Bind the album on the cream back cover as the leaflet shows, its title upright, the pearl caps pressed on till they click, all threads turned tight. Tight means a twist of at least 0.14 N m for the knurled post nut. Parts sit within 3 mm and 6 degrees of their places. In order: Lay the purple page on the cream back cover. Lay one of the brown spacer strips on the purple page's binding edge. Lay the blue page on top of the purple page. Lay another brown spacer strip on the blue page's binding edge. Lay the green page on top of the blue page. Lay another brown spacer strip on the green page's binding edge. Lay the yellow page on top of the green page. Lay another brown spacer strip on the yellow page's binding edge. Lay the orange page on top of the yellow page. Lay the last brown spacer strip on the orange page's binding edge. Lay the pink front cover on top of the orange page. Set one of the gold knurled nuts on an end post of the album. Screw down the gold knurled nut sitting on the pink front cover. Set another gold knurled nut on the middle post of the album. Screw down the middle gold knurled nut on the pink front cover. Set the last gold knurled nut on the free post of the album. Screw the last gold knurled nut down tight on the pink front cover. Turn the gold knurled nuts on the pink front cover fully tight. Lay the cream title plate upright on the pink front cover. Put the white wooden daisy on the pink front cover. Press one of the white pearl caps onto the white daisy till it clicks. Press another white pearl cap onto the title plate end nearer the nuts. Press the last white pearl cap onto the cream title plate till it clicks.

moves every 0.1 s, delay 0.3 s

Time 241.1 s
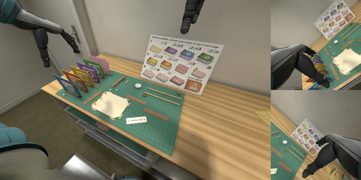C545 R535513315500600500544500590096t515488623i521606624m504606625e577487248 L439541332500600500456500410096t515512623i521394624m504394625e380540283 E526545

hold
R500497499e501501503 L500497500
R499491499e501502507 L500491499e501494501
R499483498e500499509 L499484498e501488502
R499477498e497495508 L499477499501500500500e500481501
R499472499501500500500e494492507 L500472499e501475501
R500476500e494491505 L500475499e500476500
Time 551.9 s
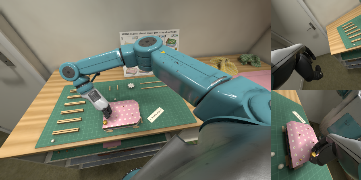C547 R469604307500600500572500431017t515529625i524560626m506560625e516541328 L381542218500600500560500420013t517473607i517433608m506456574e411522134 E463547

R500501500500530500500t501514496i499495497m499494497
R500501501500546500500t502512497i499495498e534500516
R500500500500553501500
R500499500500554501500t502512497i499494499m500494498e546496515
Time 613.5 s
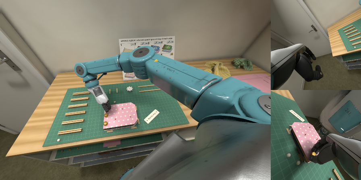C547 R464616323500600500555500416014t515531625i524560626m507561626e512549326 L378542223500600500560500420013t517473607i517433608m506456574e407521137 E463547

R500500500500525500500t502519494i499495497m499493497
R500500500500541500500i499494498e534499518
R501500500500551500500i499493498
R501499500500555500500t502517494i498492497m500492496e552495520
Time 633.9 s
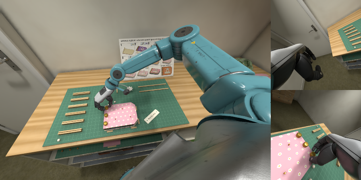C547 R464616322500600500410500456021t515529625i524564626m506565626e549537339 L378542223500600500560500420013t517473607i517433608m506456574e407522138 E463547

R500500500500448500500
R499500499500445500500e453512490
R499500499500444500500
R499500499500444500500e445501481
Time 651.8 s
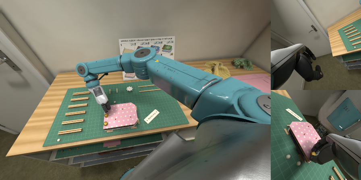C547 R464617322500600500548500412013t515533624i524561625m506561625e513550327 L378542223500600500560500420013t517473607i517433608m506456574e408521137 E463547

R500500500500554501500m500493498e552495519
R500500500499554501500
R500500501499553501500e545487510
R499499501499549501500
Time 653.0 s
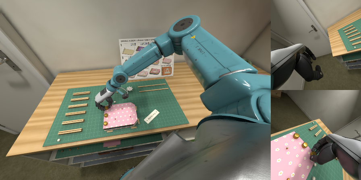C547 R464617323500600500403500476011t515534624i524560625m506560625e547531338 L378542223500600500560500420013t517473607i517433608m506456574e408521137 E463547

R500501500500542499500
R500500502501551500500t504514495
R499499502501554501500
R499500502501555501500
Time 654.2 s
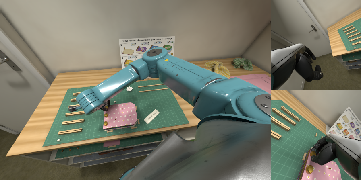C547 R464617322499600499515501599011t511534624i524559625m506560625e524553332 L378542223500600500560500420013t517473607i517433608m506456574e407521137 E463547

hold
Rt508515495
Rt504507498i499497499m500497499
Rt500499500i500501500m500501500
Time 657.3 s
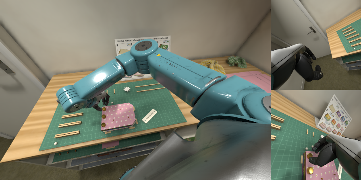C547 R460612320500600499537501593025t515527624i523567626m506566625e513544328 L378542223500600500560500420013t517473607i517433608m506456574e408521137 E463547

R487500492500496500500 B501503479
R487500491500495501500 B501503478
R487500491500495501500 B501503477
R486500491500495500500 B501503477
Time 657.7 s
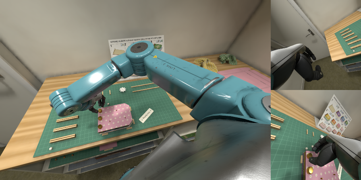C547 R455612318500600500532500595025t515527624i523567626m506566625e509545325 L378542223500600500560500420013t517473607i517433608m506456574e408521137 E463547

R486500490500495500500e489497491 B501504477
R487500489500495500500 B501504477
R487500489500496500500 B501503478
R488500490500496500500 B501503478
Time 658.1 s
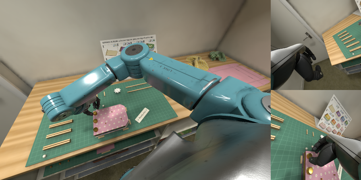C547 R449612314500600500525500597025t515527624i523567626m506566625e505545322 L378542223500600500560500420013t517473607i517433608m506456574e407521137 E463547

R489500491500495500500 B501503479
R489500490500495500500 B501503480
R489500490500496500500 B501503481
R491500491500497501500 B501502482
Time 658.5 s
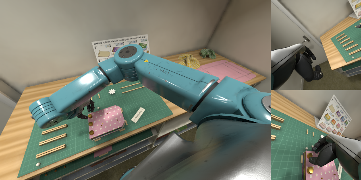C547 R444612310500600500519500598025t515527624i523567626m506566625e501545318 L378542223500600500560500420013t517473607i517433608m506456574e407521138 E463547

R492500493500497501500 B501502484
R493500494500497500500 B501502486
R494500493500497500500 B501502488
R495500494500498500500 B500501490
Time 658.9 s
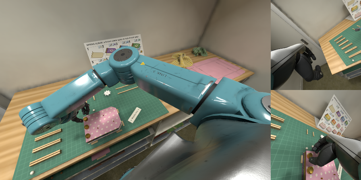C547 R440612305500600500513500599025t515527624i523567626m506566625e498545315 L378542223500600500560500420013t517473607i517433608m506456574e408521137 E463547

R496500496 B500501492
R497500497500499500500 B500501494
hold
hold
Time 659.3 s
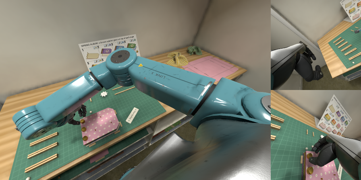C547 R437612303500600500509500600025t515527624i523567626m506566625e496545312 L378542223500600500560500420013t517473607i517433608m506456574e408521137 E463547

hold
hold
hold
hold
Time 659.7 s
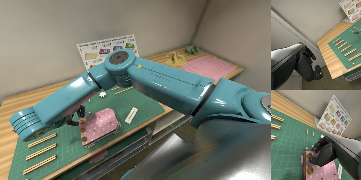C547 R436612302500600500508500600025t515527624i523567626m506566625e495545312 L378542223500600500560500420013t517473607i517433608m506456574e408521137 E463547

Re502513501
Re505525502
Re505529500
Re505527498
hold
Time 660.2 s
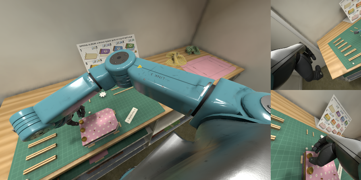C547 R436612302500600500507500600025t515527624i523567626m506566625e495547312 L378542223500600500560500420013t517473607i517433608m506456574e407521137 E463547

Re501508499
hold
hold
hold
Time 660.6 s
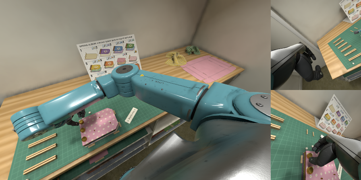C547 R436612302500600499508501600025t515527624i523567626m506566625e497558312 L378543223500600500560500420013t517473607i517433608m506456574e407521137 E463547

R500500500500489500500i500499500
R500500500500477500500
R500500500500469500500
R500500500500464500500
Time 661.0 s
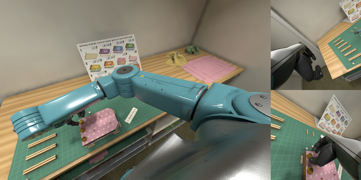C547 R436612302500600500508500600025t515527624i523567626m506566625e498558312 L378542223500600500560500420013t517473607i517433608m506456574e407521137 E463547

R500501500500463500500e525489524
R500501500500463500500
R500500500500463500500
R501500500499462500500e527491519
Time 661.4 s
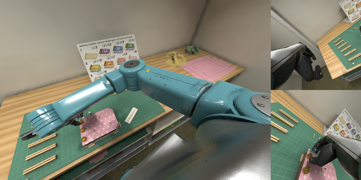C547 R436612302500600500466500594024t515527624i523566626m506566625e505556319 L378542223500600500560500420013t517473607i517433608m506456574e408521137 E463547

R501500501499462500500
R500500501499463501500
R500501500499463501500
R500501500500463500500e514488508
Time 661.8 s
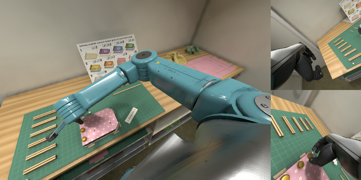C547 R436612302501600500421500562024t515527624i523566626m506566625e515552328 L378542223500600500560500420013t517473607i517433608m506456574e408521137 E463547

R500501501500463499500
R500500502500463500500
R500500501499464500500
R499500501500465500500
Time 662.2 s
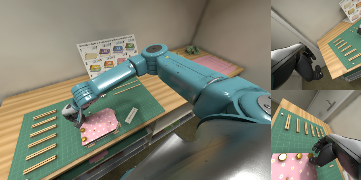C547 R436612301500600500401500511024t515527624i523566626m506566625e524548333 L378542223500600500560500420013t517473607i517433608m506456574e407521137 E463547

R499500501500464500500
R500501500500463500500
R500504500500462500500
R500507499500462500500
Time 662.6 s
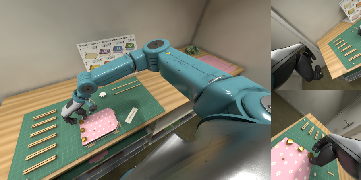C547 R436612302501600500409501459024t515527624i523566626m506566625e524546333 L378542223500600500560500420013t517473607i517433608m506456574e407521137 E463547

R500509499500467500500
R500511499500473500500
R500508499500483500500
hold
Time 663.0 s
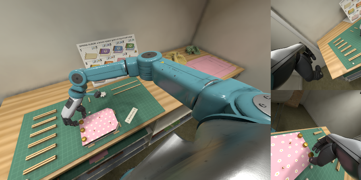C547 R436614302500600500443500418024t515527624i523566626m506566625e517555328 L378542223500600500560500420013t517473607i517433608m506456574e407521137 E463547

hold
hold
hold
R500501501t500504500i500495500m500496500
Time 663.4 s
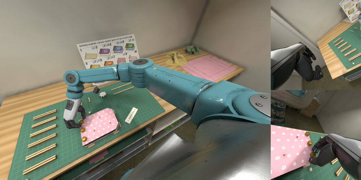C547 R436617302500600499467499406024t515527624i523566626m506566625e510558323 L378542223500600500560500420013t517473607i517433608m506456574e408521137 E463547

R499501501t500505500
R499501500t500505500i500494500m500495500
Rt500504500i500494500m500495500
R500502500t500499500i500499500m500495500
R500503500500502500500t500501500i500498499m500500499e502497501
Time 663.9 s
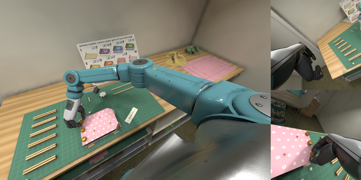C547 R436617302500600500467500406017t515531624i524562626m506563625e510558323 L378542223500600500560500420013t517473607i517433608m506456574e407521137 E463547

R500503501500515500500t501510497i499494498m500497498
R501503501500529500500t502520494i498490497m500493497
R501502501500537500500t503524491i498488496m499490496
R500502501500538500500t505523492e524486516
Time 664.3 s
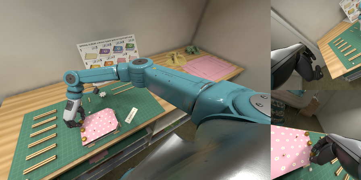C547 R436617302500600500463500407015t515530625i524560626m506560625e510558323 L378542223500600500560500420013t517473607i517433608m506456574e407521137 E463547

R500502501500537500500
R500502501500536501500t507521492m500490495
R500502501500535501500t508521492i497490496e508487506
R500502500499533500500e507505503
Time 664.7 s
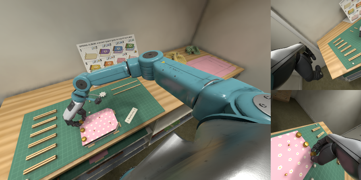C547 R436617302501600500422501437010t512534624i525558625m505560625e520554330 L378542223500600500560500420013t517473607i517433608m506456574e407521137 E463547

R500502500499534500500e506517500
R500502500500537500500t511520492m500489495
R499501501501531501500
R499501501501516501500
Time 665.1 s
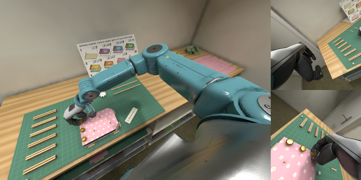C547 R436617302501600500402501482009t510535623i525557625m506560625e524549333 L378542223500600500560500420013t517473607i517433608m506456574e407521137 E463547

hold
R500501501500501500500t512521493i497489496
hold
R500501500500499500500t506511497i498495498m500494498
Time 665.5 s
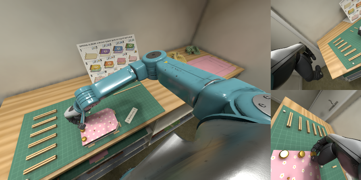C547 R436618302500600500401500515009t511535623i525557625m506560625e524555332 L378542223500600500560500420013t517473607i517433608m506456574e407521137 E463547

R499500500500496500500t499500500i500499500m500500501
R500500500500487500500t499499500i500500499m500501500
R500500500500474499500t500499500i500501500m500502500
R500500500500466499500t500499499i499502499m500502499e500480503
